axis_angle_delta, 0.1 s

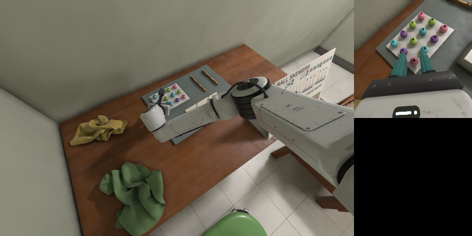R 913 8 58, 61 -44 -66, -59 -81 0, 35. Base. Head -30 60. Camera 500 162 667, 43 -25 -87, -50 -87 0

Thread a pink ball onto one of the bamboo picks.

position: 0.0 0.0 -1.4; gripper: 3.2
base: 0.0 0.0 0.0
